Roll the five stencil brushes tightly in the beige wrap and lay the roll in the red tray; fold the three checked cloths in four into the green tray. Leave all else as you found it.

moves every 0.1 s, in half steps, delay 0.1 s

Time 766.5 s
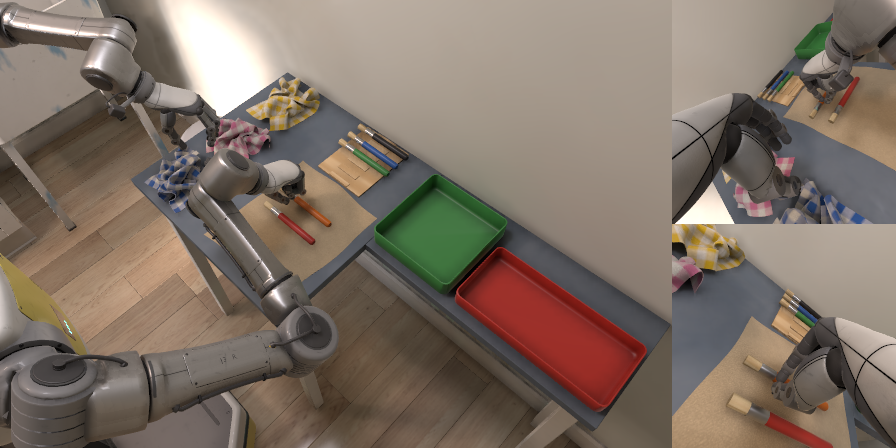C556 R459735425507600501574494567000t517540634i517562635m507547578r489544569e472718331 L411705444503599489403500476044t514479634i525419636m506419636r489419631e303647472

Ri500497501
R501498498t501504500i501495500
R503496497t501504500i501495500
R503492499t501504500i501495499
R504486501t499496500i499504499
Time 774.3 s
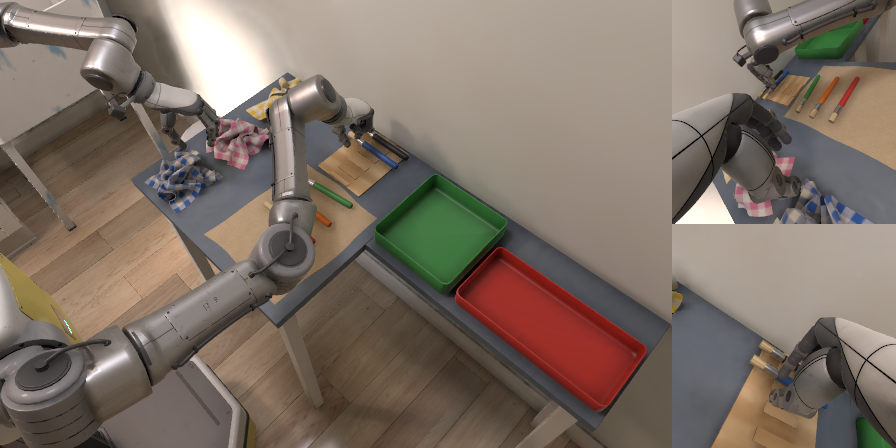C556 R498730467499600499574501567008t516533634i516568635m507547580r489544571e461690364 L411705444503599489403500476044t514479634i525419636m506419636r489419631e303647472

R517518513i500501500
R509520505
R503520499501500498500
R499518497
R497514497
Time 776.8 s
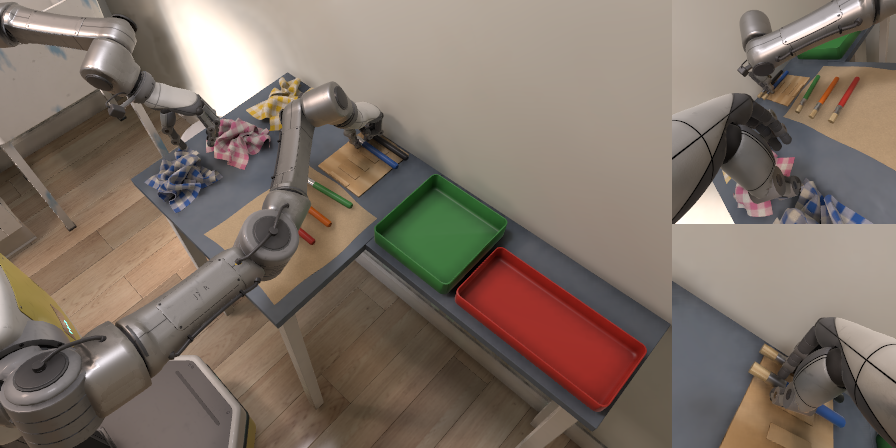C556 R502738470500600500574500567004t516536634i517566636m507547580r489544571e457692366 L411705444503599489403500476044t514479634i525419636m506419636r489419631e304647472

Rt501512496i502486495m500500496r500500497
Rt502519493i504480492
Rt501519493m500500497r500500497
Rt501519493i503480492m500500497r500500497
Rt502519494i502481493m500500497r500500497
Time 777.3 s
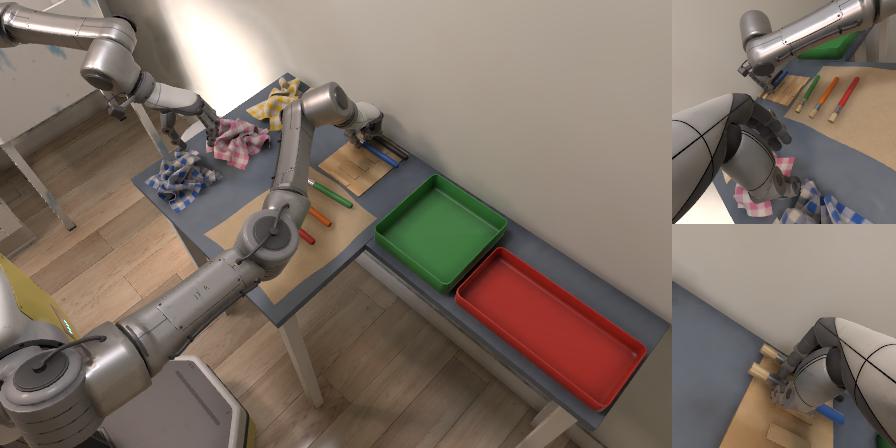C556 R502738469500600500574500567002t516538634i518564635m507548576r489544567e457692366 L411705444503599489403500476044t514479634i525419636m506419636r489419631e304647472

Rt502519493m500500497r500500497
Rt502519493m500500497r500501497
Rt502519493m500500497r500501497
Rt502519493m500500497r500501497
R499496497t502519493m500500497
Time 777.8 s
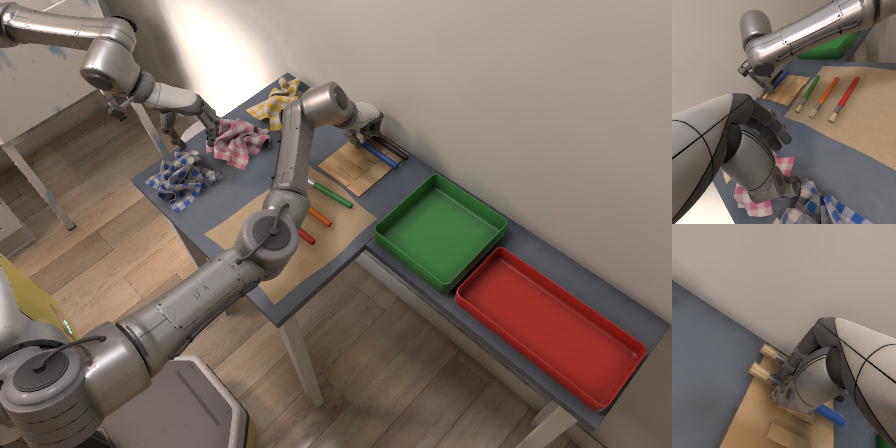C556 R502738470500600500574500567002t516538634i517564635m507548571r489545562e457692366 L411705444503599489403500476044t514479634i525419636m506419636r489419631e303647472

R500492496t502519493m500500497r500501498
R498484495t502519493m500501497
R495478492t502519493r500502499
R488474485t502519493e515494488
R481474478t502519493e524502477
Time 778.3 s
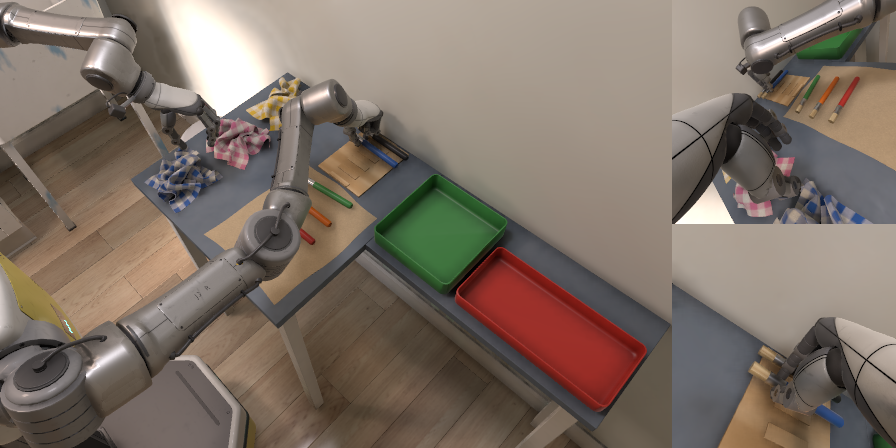C556 R500734469500600500574500567002t517538634i517564635m507549568r489547560e459692364 L411705444503599489403500476044t514479634i525419636m506419636r489419631e303647472

R471478464t502519493e532516465
R458486452t502519493e533530457
R447492442498500499500t502519493e531536450
R441494435t502519493
R438498432t502519493
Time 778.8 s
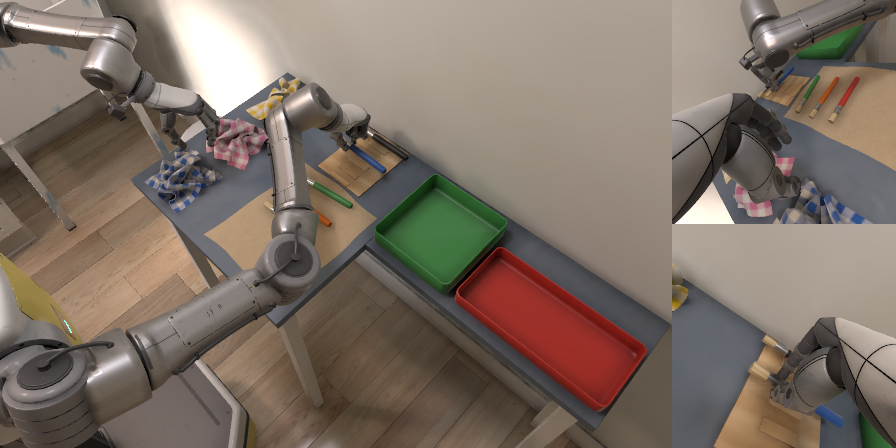C556 R489731457502600501574498567002t517538634i517564635m507549567r489547560e468699351 L411705444503599489403500476044t514479634i525419636m506419636r489419631e303647472

R439500430496500500500t502519493
R439500430t502519493
R438500432t502519493e511528464
R442500433496502500500t502519493
R446500439t502519493
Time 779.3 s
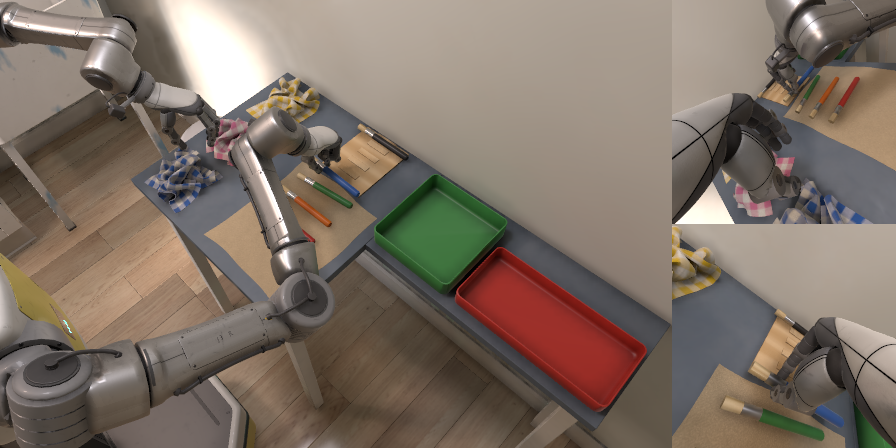C556 R475731442502600500574499567002t517538634i517564635m507549567r489547560e472708340 L411705444503599489403500476044t514479634i525419636m506419636r489419631e303647472

R459500455t502519493
R473500471t502519493
R487498484t502519493
Rt502519493
Rt502519493
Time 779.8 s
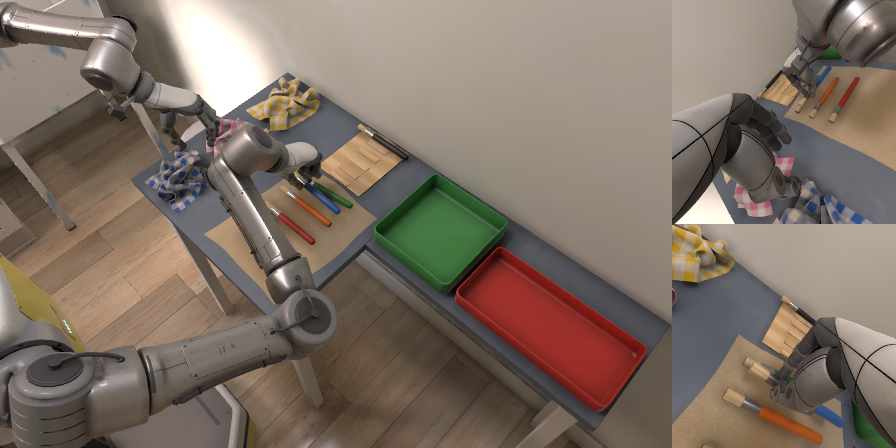C556 R468731433502600498575500567002t517538634i517564635m507549567r489547560e472712337 L411705444503599489403500476044t514479634i525419636m506419636r489419631e303647472

Rt502519493
Rt502519493
Rt502519493
R500498500t502519493
Rt502519493
Rt502519493
Rt502519493
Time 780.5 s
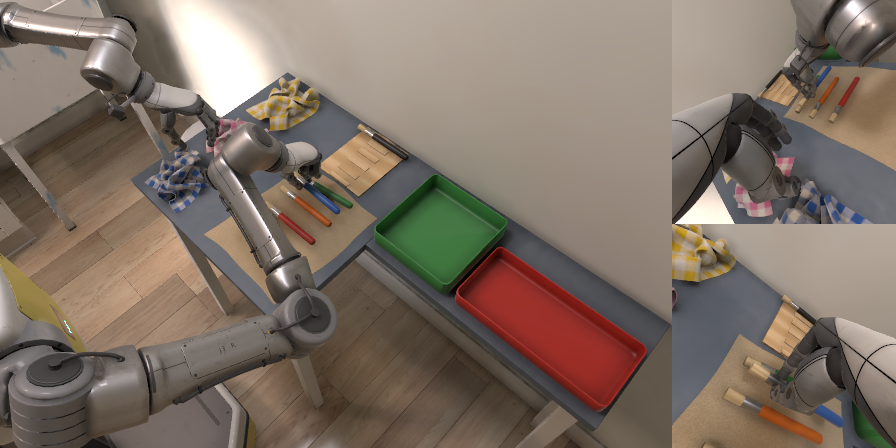C556 R468731434502600498575500567002t517538634i517564635m507549567r489547560e472711338 L411705444503599489403500476044t514479634i525419636m506419636r489419631e303647472

Rt502519493
Rt502519493
R493498489t502519493
R481498478t502519493
R463498461t502519493
R447500446t502519493e499520480
R438500438t502519493e497522480
R435500435t502519493e501516481
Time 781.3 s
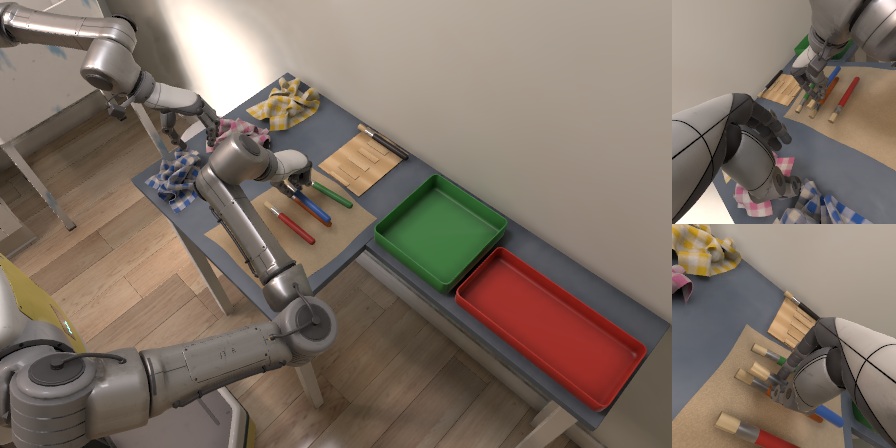C556 R459731425502600498575500567002t517538634i517564635m507549567r489547560e472716333 L411705444503599489403500476044t514479634i525419636m506419636r489419631e303647472

R443502442t502519493e511500481
R454510453t502519493e516488485
R469516467t502519493e515486488
R482522480t502519493e511490489
R493522491t502519493e505496491
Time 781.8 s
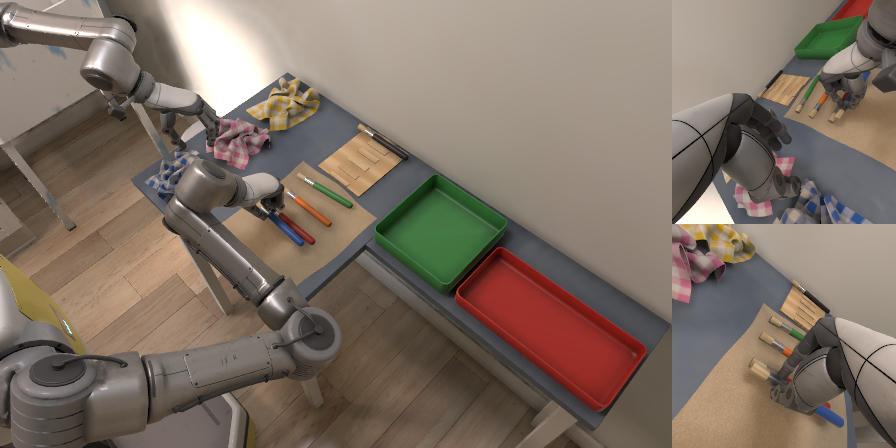C556 R447735414502600498575499567002t517538634i517564635m507549567r489547560e474715329 L411705444503599489403500476044t514479634i525419636m506419636r489419631e303647472

R498520495t502519493
R500516496t502519493
R501510498t502519493
R501504498t502519493
Rt502519493
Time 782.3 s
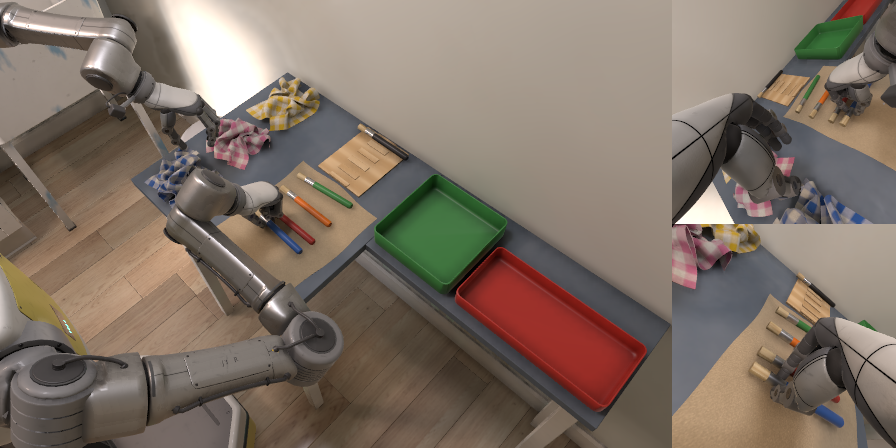C556 R447738413502600498575500567002t517538634i517564635m507549567r489547560e474716328 L411705444503599489403500476044t514479634i525419636m506419636r489419631e304647472

Rt502519493
Rt502519493
Rt501517494i503483493
Rt500508498i501492498
Rt500499500i500501500
hold
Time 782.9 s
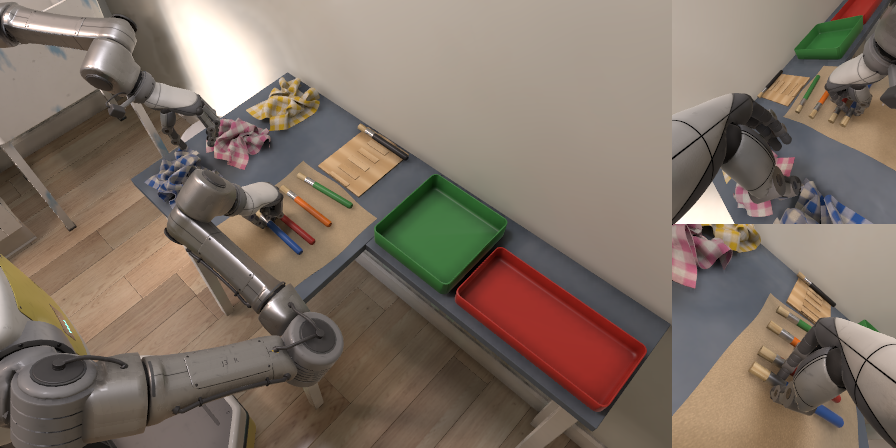C556 R447738413502600498575500567004t516537634i517565636m507549567r489547560e474716328 L411705444503599489403500476044t514479634i525419636m506419636r489419631e304647472

hold
Rt500499500i500500499
Rt500499500i500501500
Rt500498500i500503500
Rt500498500m500500502r500499502
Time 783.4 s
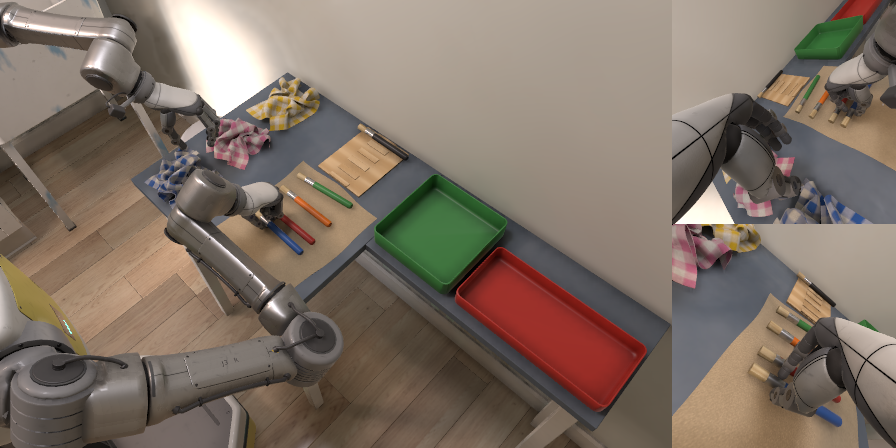C556 R447738413502600498575500567007t516535634i517567635m507549567r489547560e474716328 L411705444503599489403500476044t514479634i525419636m506419636r489419631e304647472

Rt500498500i500501500m500499505r500498506
Rm500497506r500497507
Rt500499500m500499505r500498507
Rr500499505
Rm499500502
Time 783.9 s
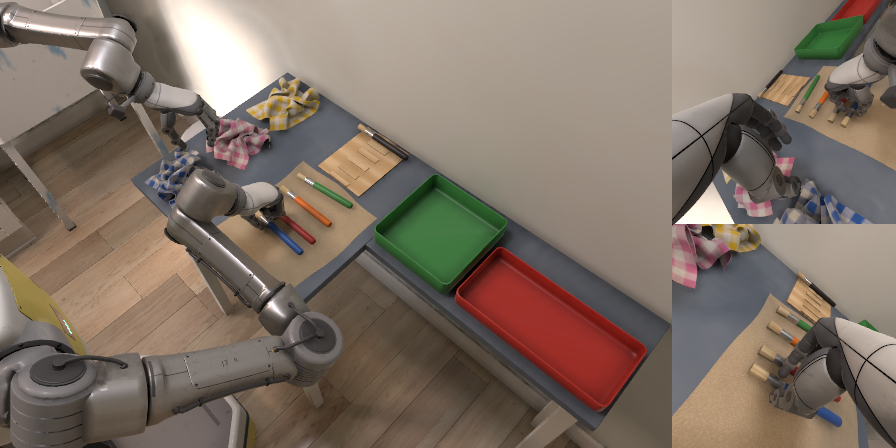C556 R447738413502600498575500567009t516533634i517569635m507547574r489544569e474716328 L411705444503599489403500476044t514479634i525419636m506419636r489419631e304647472

R501496498m499500502r500500502
R499492497m500500502e510482502
R499486497m500500502e516472504
R499482497t500499500i499501500m500500502e515468506
R500476500m500500502e514468507
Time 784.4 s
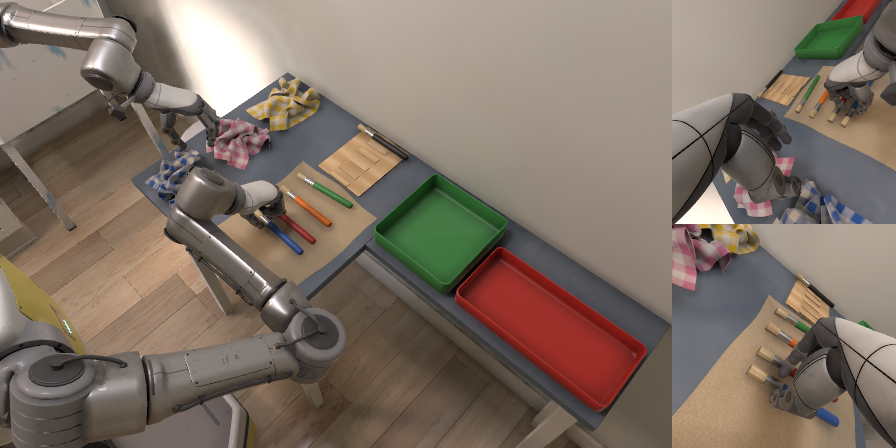C556 R446736413502600498575500567009t516533634i517569635m507547577r489544571e477712328 L411705444503599489403500476044t514479634i525419636m506419636r489419631e304647472

R504472501t500499500m500500502e514464507
R510470508t500497500i500502500m500500502e516458508
R514470514t500499500i500501500m500500502e520444510
R520474520t499496500i500504500e516452508
R525478524t500499500i500501500e510466508
